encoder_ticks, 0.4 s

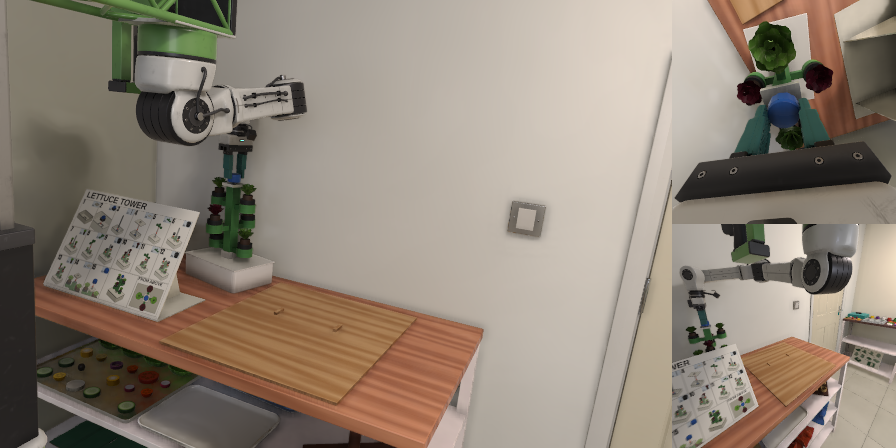R joints 9 98 -99 61 -78 86 155, 883 257 342, 0 1 -100, -97 24 0, 39. Torso joints 593. Base. Camera -458 -707 570, 89 40 -21, 43 -90 10
2146,3166,917,2742,1162,3023,3815,39,593,0,0,2048

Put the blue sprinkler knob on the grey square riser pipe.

2147,3169,911,2745,1167,3018,3943,54,593,0,0,2048
